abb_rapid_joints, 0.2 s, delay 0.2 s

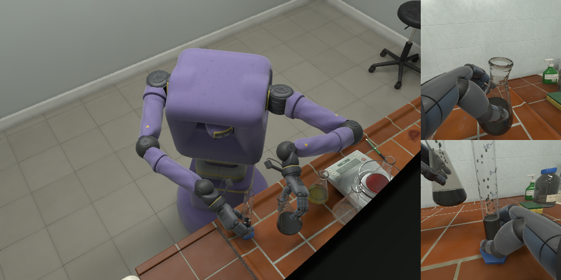R joints 94 -1 -86 65 -121 24 -103, 635 204 37, -7 77 -63, 94 26 22, 20, tips 18 23 105, 26 58 106, 7 58 106. L joints 110 63 -83 119 32 -81 113, 631 331 168, 68 -15 -72, -57 -72 -39, 47, tips 21 -4 106, 26 -66 107, 7 -66 107. Torso joints 214. Camera 1330 244 1291, -64 -15 -75, -20 98 -3
T_ROB_R: MoveAbsJ [94.4,-1.3,-86.3,64.6,-120.7,23.7,-103.3], vmax, fine, tool0;
T_ROB_R: g_MoveTo 20.0;
T_ROB_R: Set_thumb [18.0,22.7,104.9];
T_ROB_R: Set_index [26.3,58.3,105.9];
T_ROB_R: Set_middle [7.2,58.4,105.9];
T_ROB_L: MoveAbsJ [110.2,63.2,-82.6,119.5,32.0,-81.3,113.3], vmax, fine, tool0;
T_ROB_L: g_MoveTo 46.9;
T_ROB_L: Set_thumb [21.0,-3.6,105.9];
T_ROB_L: Set_index [26.3,-66.1,107.2];
T_ROB_L: Set_middle [7.2,-66.2,107.2];
Set_torso [214.1];

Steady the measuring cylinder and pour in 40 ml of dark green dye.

T_ROB_R: MoveAbsJ [94.4,-1.3,-86.3,64.5,-120.4,23.8,-103.3], vmax, fine, tool0;
T_ROB_R: g_MoveTo 5.3;
T_ROB_R: Set_thumb [16.4,30.7,102.9];
T_ROB_R: Set_index [26.3,51.9,104.0];
T_ROB_R: Set_middle [7.2,55.4,105.0];
T_ROB_L: MoveAbsJ [105.1,70.0,-83.2,125.3,38.3,-80.2,125.5], vmax, fine, tool0;
T_ROB_L: g_MoveTo 32.3;
T_ROB_L: Set_thumb [20.9,-52.7,90.8];
T_ROB_L: Set_index [26.3,-34.1,92.2];
T_ROB_L: Set_middle [7.2,-45.2,100.2];
